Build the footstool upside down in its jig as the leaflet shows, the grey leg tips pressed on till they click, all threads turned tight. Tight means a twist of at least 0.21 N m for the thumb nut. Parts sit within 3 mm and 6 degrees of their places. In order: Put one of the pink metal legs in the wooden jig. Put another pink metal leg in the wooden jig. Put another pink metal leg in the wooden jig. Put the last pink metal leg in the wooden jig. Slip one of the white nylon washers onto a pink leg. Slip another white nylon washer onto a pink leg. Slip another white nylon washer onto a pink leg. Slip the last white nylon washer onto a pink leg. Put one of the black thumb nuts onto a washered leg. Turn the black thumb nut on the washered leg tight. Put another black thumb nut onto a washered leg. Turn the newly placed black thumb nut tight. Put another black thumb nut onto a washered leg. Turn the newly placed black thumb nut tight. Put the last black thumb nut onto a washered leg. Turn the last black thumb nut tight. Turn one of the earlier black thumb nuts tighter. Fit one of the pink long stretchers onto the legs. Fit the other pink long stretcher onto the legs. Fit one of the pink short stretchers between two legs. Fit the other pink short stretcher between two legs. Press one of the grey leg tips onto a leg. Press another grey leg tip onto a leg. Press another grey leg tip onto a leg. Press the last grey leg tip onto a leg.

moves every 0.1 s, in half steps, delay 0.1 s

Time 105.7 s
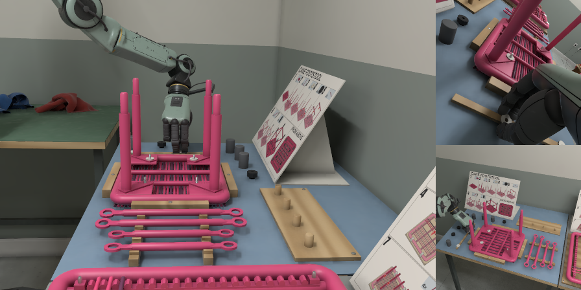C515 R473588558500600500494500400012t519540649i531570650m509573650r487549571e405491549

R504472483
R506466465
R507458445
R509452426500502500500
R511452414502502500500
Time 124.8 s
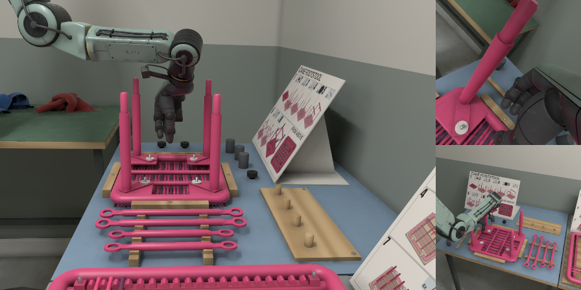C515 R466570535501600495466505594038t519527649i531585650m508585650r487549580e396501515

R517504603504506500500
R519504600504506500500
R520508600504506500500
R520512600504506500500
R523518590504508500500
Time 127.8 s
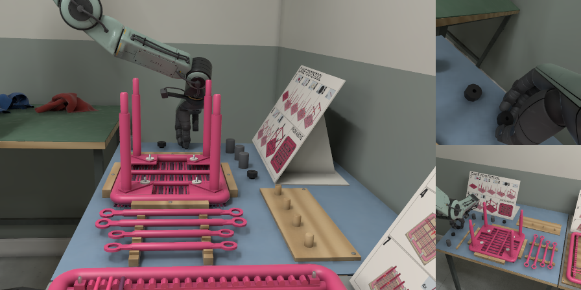C515 R474588579501600500477500597021t519536649i531578650m508576650r487549580e412491532

Rt501507498i499499499m500498498r500500498
Rt501511498i499498499m500496499r500500496
Rt501508498m500497499
Rr500500496
Rm500496499r500500497
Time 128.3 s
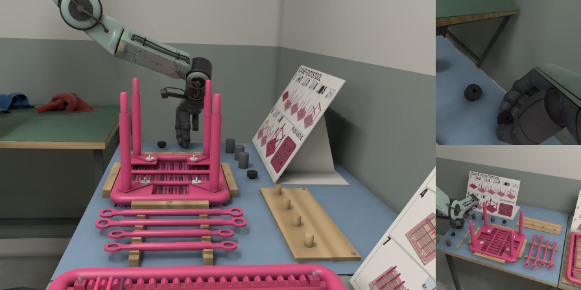C515 R474588579501600500477500597019t520538648i531578650m508576650r487549577e412491532

Rt500506499r500500497
Rr500500497
hold
R500498500t500507498r500501497
R502492498
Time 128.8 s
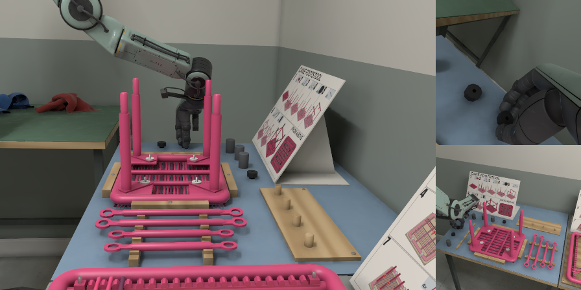C515 R474588579501600500477500597019t520537649i530577650m508575650r487549572e412491532

R501482492r500501497
R501474478500502500500t500507498i500496499m500496498
R497470462500506500500t500508498r500501498
R490464449500508500500t500509498m500495498
R481460442500508502500i499495499r500502499
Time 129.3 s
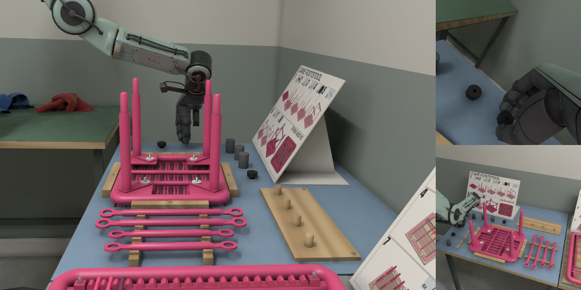C515 R474582575501600500479500598019t520538648i531577650m508575650r487550569e407495529

R478460434500510502500
R472460423500512500500m499495498
R467462411500514500500
R466470403498514502500
R469482399498514502500
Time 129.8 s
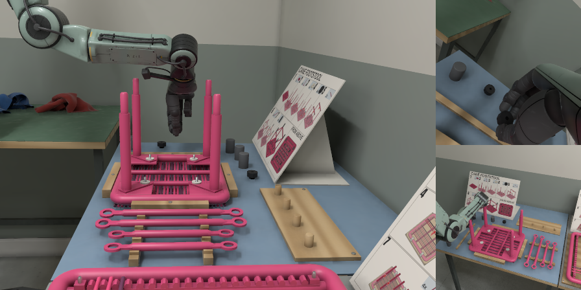C515 R468571555502600501489499599019t519538649i531577650m508575650r487552568e390503520

R471490399498514502500
R472496401498514502500
R472502405498514502500
R478510420498512502500
R485522447498508502500
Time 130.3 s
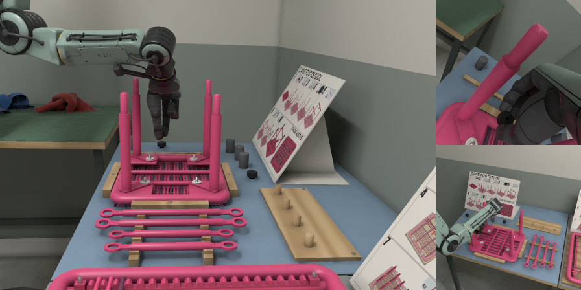C515 R460568527501600501503499600019t519538649i531577650m508575650r487552568e380506513

R493524473498506500500
R497516490
hold
hold
hold
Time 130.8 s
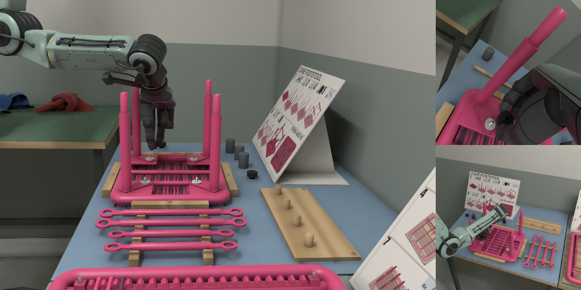C515 R458572520501600500508500600019t519538649i531577650m508575650r487552568e378507512

R494508499
R490516499
R488516499
R492512501
R496512500
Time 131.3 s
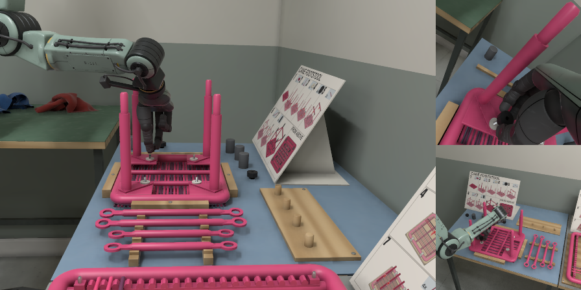C515 R456575520501600500508500600019t519538649i531577650m508575650r487552568e377507512

R498512500
R500510500
R500510500500502500500
R500506500500514500500
R498502500500526500500t500506499i500497499m500498500
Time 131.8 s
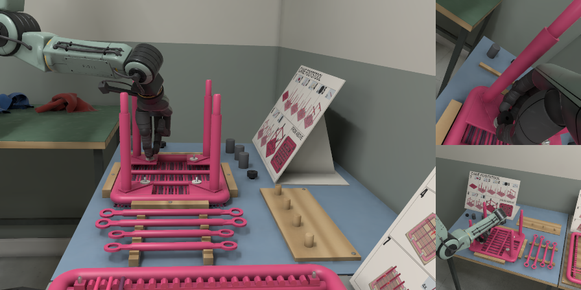C515 R456578520501600500508500600019t519538649i531577650m508575650r487552568e376507512

R500498500500530500500t500506498m500498499
R500498500500532500500
R500500500500532498500t501507498
R500500500500532498500
R500498500500532500500t501508498i499497499m500497499
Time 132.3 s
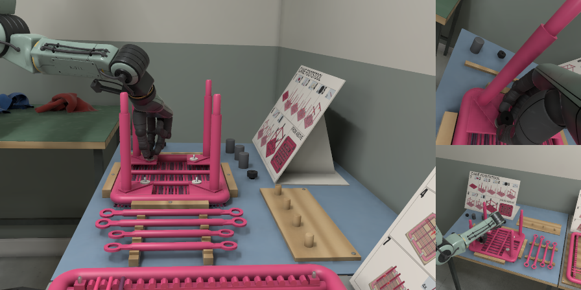C515 R455578520500600500535500594019t518537648i531576650m508575650r487552568e368509514

R500498500500530500500
R500498500500518498500t502508498m500496499
Rt502509498i499496499
Rt502510498
hold
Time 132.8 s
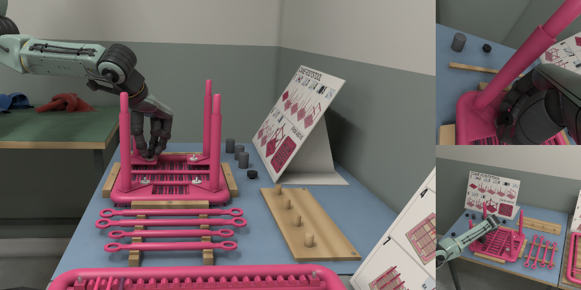C515 R455578520501600500554500584019t518537648i531576650m508575650r487552568e362509516

Rt501507498m500497499
Rt500502500i500499500m500499500
Rt500499500i500501500m500501500
hold
Rt500499500i500501500m500501500
Ri500501500m500501500
Rt500497500i500503500m500503500
Rt500495500i500505500m500506500r500498503
Rt501495500i500504500r500497507
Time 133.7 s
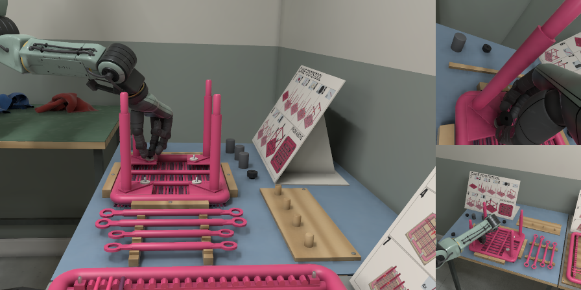C515 R455578520501600500553499585025t518534649i531580650m508578650r487552568e362509516

Ri500501500r500497508
Rr500498508
hold
R500500500500500502500r500500504
R502502500505500511500
